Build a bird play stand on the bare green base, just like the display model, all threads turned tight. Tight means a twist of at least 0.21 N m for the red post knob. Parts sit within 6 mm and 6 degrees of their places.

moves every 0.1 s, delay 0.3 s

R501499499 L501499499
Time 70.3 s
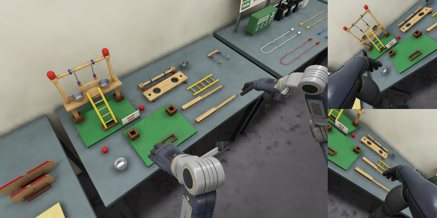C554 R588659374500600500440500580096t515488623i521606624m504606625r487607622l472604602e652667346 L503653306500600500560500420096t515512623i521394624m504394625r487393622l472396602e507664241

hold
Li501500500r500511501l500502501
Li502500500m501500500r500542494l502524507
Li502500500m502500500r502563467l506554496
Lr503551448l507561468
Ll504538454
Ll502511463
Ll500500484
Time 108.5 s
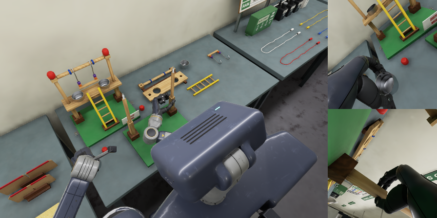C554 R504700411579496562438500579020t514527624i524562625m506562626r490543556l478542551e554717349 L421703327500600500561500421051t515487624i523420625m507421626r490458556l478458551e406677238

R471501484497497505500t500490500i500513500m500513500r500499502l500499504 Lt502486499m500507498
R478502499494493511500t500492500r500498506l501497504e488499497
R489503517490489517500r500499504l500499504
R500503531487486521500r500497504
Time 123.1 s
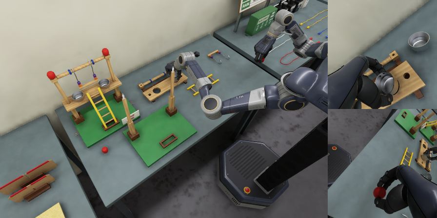C554 R640696484519597514422524442023t514526625i523564625m506565625r490543556l478542551e706689499 L512720474503600499561497421051t515488624i523421625m507421625r490458556l478458551e550675379

L501504499
L501504499
L502504499
L502504500
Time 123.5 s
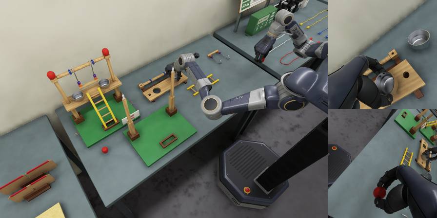C554 R640696484519597514422524442023t514526625i523564625m506565625r490543556l478542551e706689499 L512722474503600499561497421051t515488624i523421625m507421625r490458556l478458551e550676379

L501504500
L501504499
L501503499
hold
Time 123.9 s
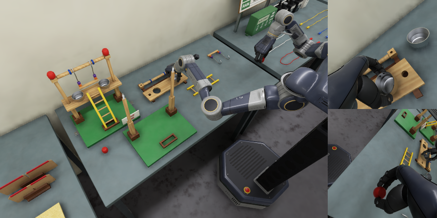C554 R640696484519597514422524442023t514526625i523564625m506565625r490543556l478542551e706689499 L512724474503600499561497421051t515488624i523421625m507421625r490458556l478458551e550677379

hold
L501501499t500489499i499505499m500505499
L501499499500501500500t500496500i500502500m500502500
L501499499500500500500t500501500i500499500m500499500
L501498499t500502500i500498500m500498500
L501488499t500503500i500497500m500497500
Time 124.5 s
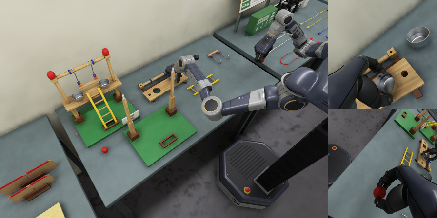C554 R640696484519597514422524442023t514526625i523564625m506565625r490543556l478542551e706689499 L512725474503600500561498421051t515488624i523421625m507422625r490458556l478458551e551678379

L501476500t500501500i500499500m500499500e495487502
L502468504t500504500i500495500m500494500r500500501l500500501e494482505
L506467511t500507500i500491500m500490500r500500503l500502504e495482511
L515476523501500501500r500501504l501503504e498488521
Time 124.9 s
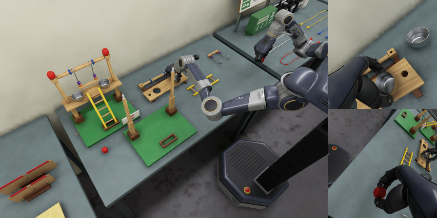C554 R640696484519597514422524442023t514526625i523564625m506565625r490543556l478542551e706689499 L512723474503600500561498421056t515490624i523419625m507419625r490458556l478458551e550677379

L522487535i500495500r500502507l500501504e502491531
L526492545500500502500r500500504l500500502e506491540
L527492549r500500504l500500502e509488545
L526489547r500500502e512486545
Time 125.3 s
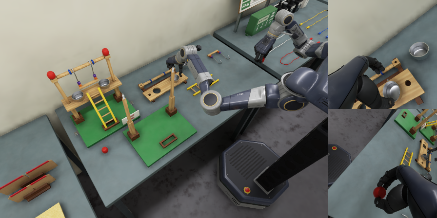C554 R640696484519597514422524442023t514526625i523564625m506565625r490543556l478542551e706689499 L514711480502600500561499421071t515497624i524411625m507410625r490458559l478460554e548671383

L522488542l501500502e515487542
L516498530501500501500r500500502e513493531
L510510518r500500502l500500502
L505518507500500501500r500501501
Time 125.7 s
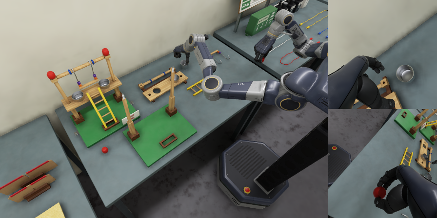C554 R640696484519597514422524442023t514526625i523564625m506565625r490543556l478542551e706689499 L525707500501600500561499421074t515498624i524409625m507409625r490459564l478461557e552665401

L502520501
L500512499l501500501
L501503499
hold
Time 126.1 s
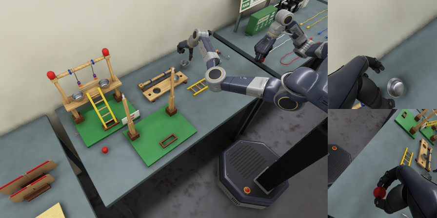C554 R640696484519597514422524442023t514526625i523564625m506565625r490543556l478542551e706689499 L530710510500600500561500421074t515498624i524409625m507409625r490459566l478461559e556665410

hold
hold
hold
L501507499
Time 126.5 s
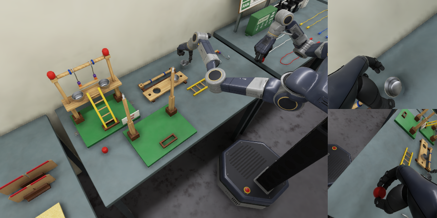C554 R640696484519597514422524442023t514526625i523564625m506565625r490543556l478542551e706689499 L530714510500600500561500421074t515498624i524409625m507409625r490460566l479461559e557666410

L501516499
L501521499
L501522499t500495500i500505500m500504500
L501520498t500494500i500506500m500505500
L501515498i500506500m500505500
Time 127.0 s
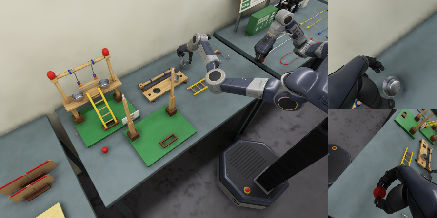C554 R640696484519597514422524442023t514526625i523564625m506565625r490543556l478542551e706689499 L530717510500600500561500421074t515498624i524409625m507409625r490460566l479461559e557668410

L500507498t500495500i500506500m500505500
Lt500495500i500506500m500505500
Lt500495500i500505500m500505500
Lt500495500i500505500m500505500
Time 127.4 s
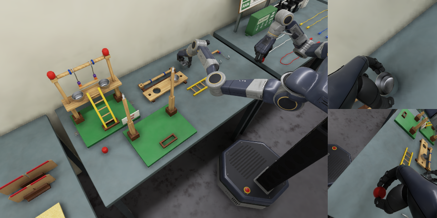C554 R640696484519597514422524442023t514526625i523564625m506565625r490543556l478542551e706689499 L530726510500600500561500421063t515493624i523415625m507414625r490460566l479461559e559673410

Lt500501500i500500501m500505500
Lt500501500m500505500
Lt500497500i500501500m500501500
L501499499t500490499i500504499m500501499r500500499l500500499
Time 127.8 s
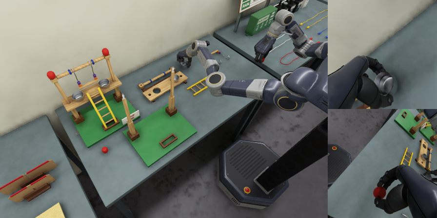C554 R640696484519597514422524442023t514526625i523564625m506565625r490543556l478542551e706689499 L530726510500600500561500421054t515489624i524420625m507419625r490460566l479461559e559673410

L501497499t501485499i500507499m500503499r500500497l500500497
L501487499t501486499m500505499
L500475498t501486499i499508499m500507499r500500497e495487500
L497467494500498500500r500500497l501500498e493483498
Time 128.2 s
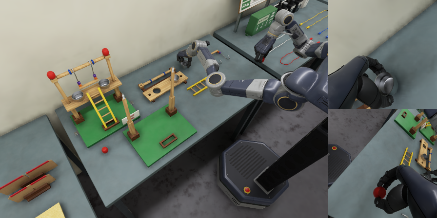C554 R640696484519597514422524442023t514526625i523564625m506565625r490543556l478542551e706689499 L530726510500600500561500421053t515489624i524421626m507421625r490460566l479461559e559673410

L493465489500495500500l501499498e492484494
L482475475500489500500r500500497l500499498e489491485
L472488462500484500500r500500497l500500498e487497476
L465497454500480500500
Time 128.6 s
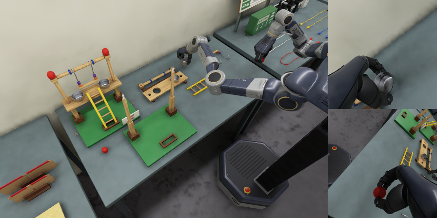C554 R640696484519597514422524442023t514526625i523564625m506565625r490543556l478542551e706689499 L529717509500600500562500421051t515487624i524421625m507421625r490460562l479461556e557668409

Rt501513496i499495499m501494498 L462502452500478500500r500499498l500499498
L462502452500476500500
L462500452500475500500e494500480
L462497452500474500500r499499499l500499498e494495483
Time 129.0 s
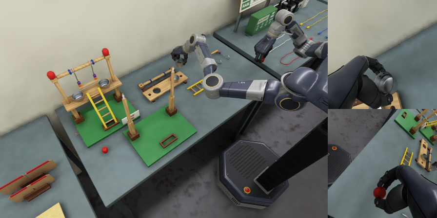C554 R640696484519597514422524442023t514526625i523564625m506565625r490543556l478542551e706689499 L518711494499600500578501437051t515487624i524421625m507421625r491460559l479460553e551666399

L462495452500473500500e495494487
L463494452500473500500e497496489
L465495454499475500500r500499499e498496494
L473503463499480500500e499498498
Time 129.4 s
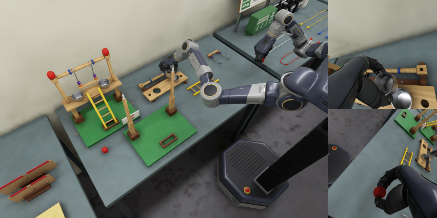C554 R640696484519597514422524442023t514527624i523565626m507566625r490543556l478542551e706689499 L501711474499600501596501471051t515487624i524421625m507421625r490459557l479459552e548667389

L482512476500486500500e501502500
L492519487500493500500e502507502
L499520496e503509502
L501513500e502506504
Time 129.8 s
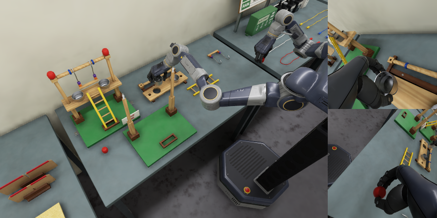C554 R640696484519597514422524442023t514527624i523565626m507566625r490543556l478542551e706689499 L486710455500600500600500507051t515487624i524421625m507421625r490458556l478458551e547665384

L502504500e500501504
hold
hold
hold
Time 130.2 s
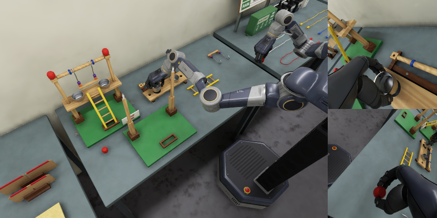C554 R640696484519597514422524442023t514527624i523565626m507566625r490543556l478542551e706689499 L483718451500600500599500513051t515487624i524421625m507421625r490458556l478458551e548668384

hold
L501500500
L501502500499500499500
L502504500
L502504500
Rt502511497m499492497 L502504499
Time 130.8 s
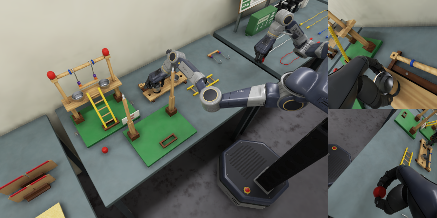C554 R640696484519597514422524442023t514527624i523565626m507566625r490543556l478542551e706689499 L484719451500600500599500513051t515487624i524421625m507421625r490458556l478458551e548668385

L501504499
L501504499
L501504500
L501506500
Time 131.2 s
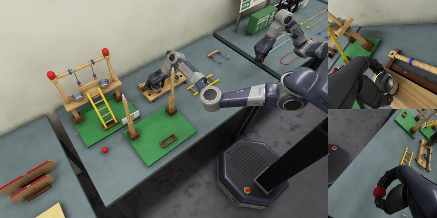C554 R640696484519597514422524442023t515527624i523565626m506565625r490543556l478542551e706689499 L484721452501600499599499513051t515487624i524421625m507421625r490458556l478458551e548669385

L501507499
L501499499
hold
hold
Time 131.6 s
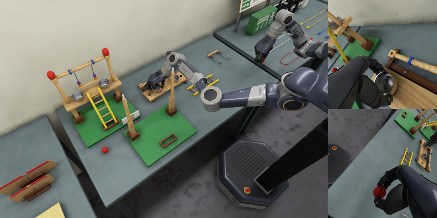C554 R640696484519597514422524442023t515527624i523565626m506565625r490543556l478542551e706689499 L484722452501600499599499513051t514488624i524421625m507422625r490458556l478458551e548670386

Rt500512497i500494498 L501498499
hold
hold
L501499500499500499500
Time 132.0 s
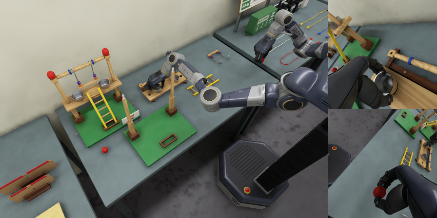C554 R640696484520597514422524442023t515527624i523565626m506565625r490543556l478542551e706689499 L484722452501600499599499513052t515488624i524421625m507421625r490458556l478458551e548670386

L501499500498500497500
L502499501497500496500
L502500501497500496500
L502501501
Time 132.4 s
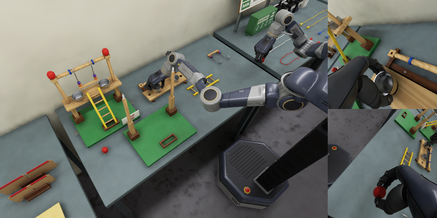C554 R640696484519597514422524442023t514527624i524564625m506565625r490543556l478542551e706689499 L484722452502600499599499513052t515488624i524421625m507421625r490458556l478458551e548669386

L501502500499500499500
L501503499
L501503499
L501504499
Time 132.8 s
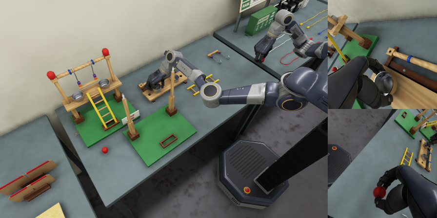C554 R640696484519597514422524442023t514527624i524564625m506565625r490543556l478542551e706689499 L484722452507600495599494513052t515488624i524421625m507421625r490458556l478458551e549668390

L501504499
L502504499
L502504499
L501503499
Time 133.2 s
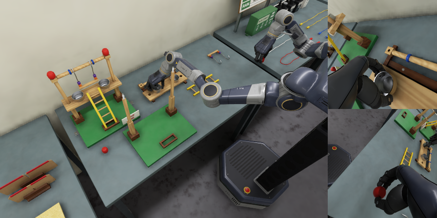C554 R640696484519597514422524442023t514527624i524564625m506565625r490543556l478542551e706689499 L484724452508600494599493513052t515488624i524421625m507421625r490458556l478458551e549669391

hold
hold
L502501499t502488499i500505500m500505499r500499500
L502499499t501495500i500502500m500502500
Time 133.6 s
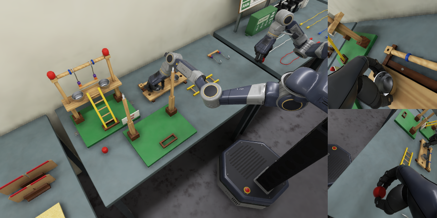C554 R640696484519597514422524442023t514527624i524564625m506565625r490543556l478542551e706689499 L484725452507600495599494513052t515488624i524421625m507421625r490458556l478458551e549669391

Lt500501500i500499500m500499500r500501500
L501497500t499502500i500498500m500498500r500501500
L501487500t499503500i500497500m500497500
L500476501500501500500t500501500i500499500m500499500
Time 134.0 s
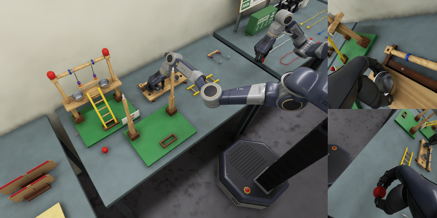C554 R640696484519597514422524442023t514527624i524564625m506565625r490543556l478542551e706689499 L484725452507600494599494513053t515489624i524421625m507421625r490457556l478458551e549669391

Rt502511498 L500469500499506497500t500504500i500495500m500495500
L501471500498512492500t500511500i500487500m500487500r500502503l500501501
L503483502497518489500t500518500i500483501m500480500r500501506l501502505
L507496505497522488500t500514500r500501505l500502504
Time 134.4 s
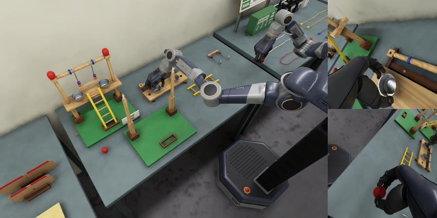C554 R640696484519597514422524442023t515527624i524564625m506565625r490543556l478542551e706689499 L484717453509599493599492510059t515492625i524418625m507418625r490458556l478458550e548666391

L513498511498525490500i500494500l500502506e500492510
L518492518499527492500i500497499r500500502l500501504
L521486522501527493500r500500502l501500504
L524484525503527494500r500500502
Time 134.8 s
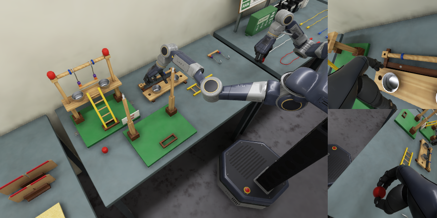C554 R640696484519597514422524442023t515526624i524564625m506565625r490543556l478542551e706689499 L486713454521597486596477484093t515508624i524401626m507399625r490460561l478460555e548662393

L525482527503527495500r500500502
L525481527504527496500r500500502
L523483523506525498500
L519487515508522501500
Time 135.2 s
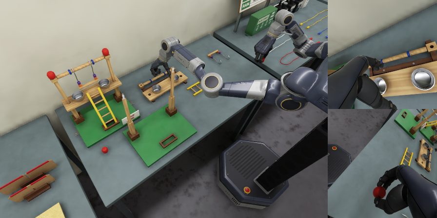C554 R640696484519597514422524442023t515526624i524564625m506565625r490543556l478542551e706689499 L495707464523595478579469447095t515508624i524398625m507398625r490460564l479461559e549659396

L507498497510512506500
L496509480513501510500e493530451
L490521472514495511500
L490529474512493510500
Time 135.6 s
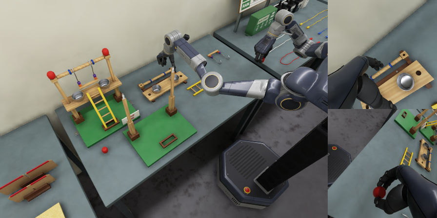C554 R640696484519597514422524442023t515526624i524564625m506565625r490543556l478542551e706689499 L503702472514597482555478419095t515508624i524398625m507398625r490460565l479461559e548662394

L494530485507495506500
L499525495
L502514500
hold
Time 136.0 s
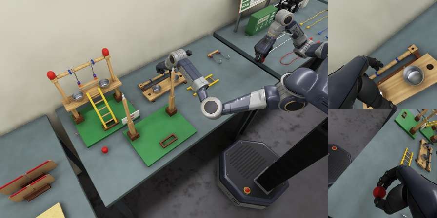C554 R640696483519597514422524442023t515526624i524564625m506565625r490543556l478542551e706689499 L498711463501600499562499422095t515508624i524398625m507398625r490460565l479461559e549674377

hold
L501499499
L501500499
L501506500
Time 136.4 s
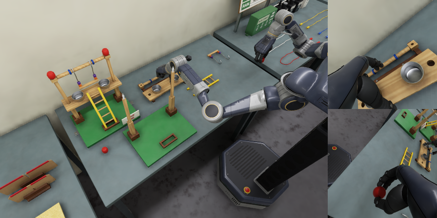C554 R640696484519597514422524442023t515526624i524564625m506565625r490543556l478542551e706689499 L498717463500600499563499422095t515508624i524398625m507398625r490460565l479461559e551679375

L501514500
L501520499
L501522499t500495501i500504500m500503500e504507500
L501520499t500493500i500506500m500505500e503505500
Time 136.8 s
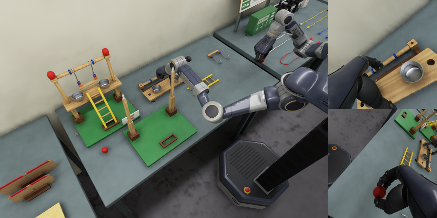C554 R640696484519597514422524442023t515526624i524564625m506565625r490543556l478542551e706689499 L498720463500600499563499422095t515508624i524398625m507398625r490460565l479461559e552680375

Rt500512497 L500514499t500494500
L501507499501500500500t500496500i500505500m500505500
Lt500495500i500505500m500505500
L501499500t500494500i500505500m500505500
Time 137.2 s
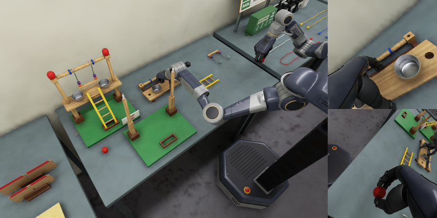C554 R640696484519597514422524442023t515526624i524564625m506565625r490543556l478542551e706689499 L498728463500600499563499422084t515502624i524404625m507402625r490460565l479461559e553683375

Lt500495500i499500500m500505500
Lt500499500i500501500m499500500
L501499499t500493501i500504501m500502500
Lt500488501i500507501m500504500r500500498l500500498
Lt501485501i499508501m500507500r500500497
L501498499l501500497
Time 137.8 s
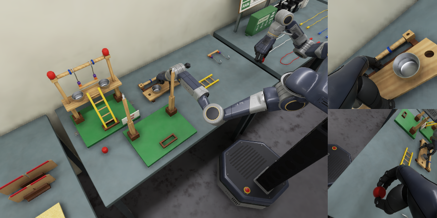C554 R640696484519597514422524442023t514526624i524564625m506565625r490543556l478542551e706689499 L498729463500600500563500422077t515499624i524407625m506407625r490460565l479461559e553684375

L501488499t500486500r500500497
L501476499i500508500r500500497l501500498
L504460498500498500500l500500498
L509448497500494500500r500500497l500500498
L517444494500488500500e491479495
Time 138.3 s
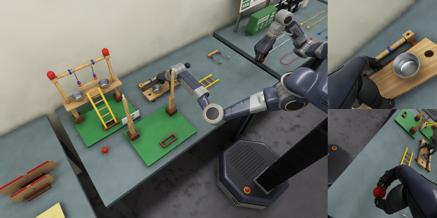C554 R640696484519597514422524442023t514526624i524564625m506565625r490543556l478542551e706689499 L498728463500600500563500422075t515498625i523408626m506407625r491460562l479461556e553683375

L523446490500484500500r499499497l500500498e492480493
L519447482500484500500e493481493
L510447476500487500500e493478492
L498447471499492499500r500499499l500499499e493475490
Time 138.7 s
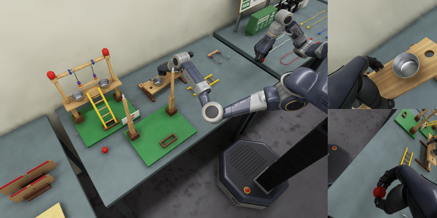C554 R640696484520597514422524442023t514526624i524564625m506565625r490543556l478542551e706689499 L502708462500600500570500428075t515498624i524408625m506407625r491460559l479460554e550677373

L490449468499496499500e493472489
L484450467
L481451466500501500500r500498499l500499499
L480453465500503500500
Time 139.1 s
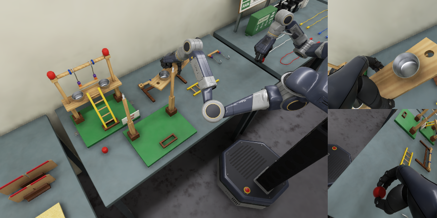C554 R640696484519597514422524442023t514526624i524564625m506565625r490543556l478542551e706689499 L506685452500600501582500443075t515498624i524408625m506407625r490459557l479460552e547668368

L479455464500504500500
L479456463500505500500e500471488
Rt502512497i498494498 L480458460500505500500
L482461456500506500500
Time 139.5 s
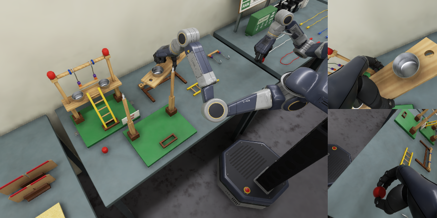C554 R640696484519597514422524442023t514526624i524564625m506565625r490543556l478542551e706689499 L497665437500600500582500442075t515498624i524408625m506407625r490457556l478459551e545656362

L483465453499508501500
L485472450499510501500
L488478448500512500500
L491487454500511500500
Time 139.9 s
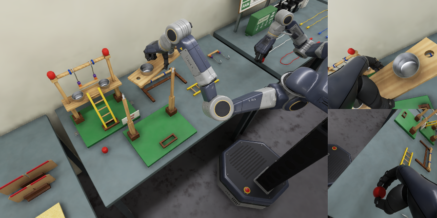C554 R640696484519597514422524442023t515526624i524564625m506565625r490543556l478542551e706689499 L487645417501600500576500434075t515498624i524408625m506407625r490457556l478459551e546642355

L494494464500509501500
L498503479500505501500
L501511492499502500500
L502509499t502486501i499507501
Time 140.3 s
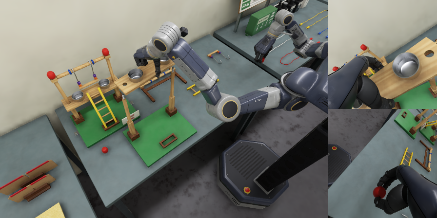C554 R640696484519597514422524442023t515526624i523564625m506565625r490543556l478542551e706689499 L482638398501600500565500424075t514498624i524408625m506407625r490457556l478459551e548637352

hold
L502499500
hold
hold
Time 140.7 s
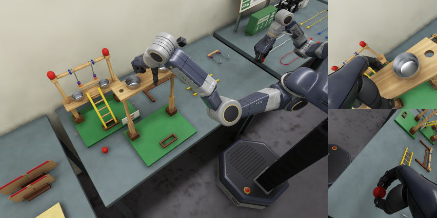C554 R640696484520597514422524442023t515526624i523564625m506565625r490543556l478542551e706689499 L481641393500600500561500421075t515498624i524408625m506407625r490457556l478459551e548639349

hold
Rt500511497i499494499
L503498500t500486500
hold
L502498500
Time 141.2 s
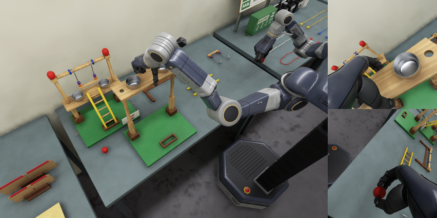C554 R640696484519597514422524442023t515526624i523564625m506565625r490543556l478542551e706689498 L481641393500600499561499421075t516498625i524407626m506407625r490457556l478459551e548639349

hold
hold
L502503500501501500500
L502509500e500505496
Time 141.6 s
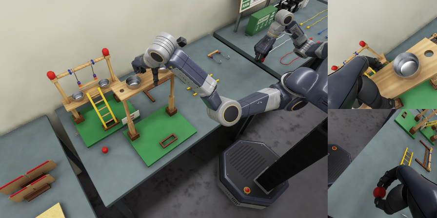C554 R640696484519597514422524442023t514526624i523564626m506565625r490543556l478542551e706689499 L481641393500600499561499421075t515498625i524407626m506407625r490457556l478459551e548639349

L502513500500501499500t499487500i500508500
L502513499
L502508500
hold
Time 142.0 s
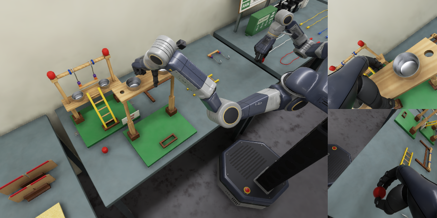C554 R640696484519597514422524442023t514526624i523564626m506565625r490543556l478542551e706689499 L481644393501600500560500420075t515498625i524407626m506407625r490457556l478459551e549641348

hold
hold
hold
hold
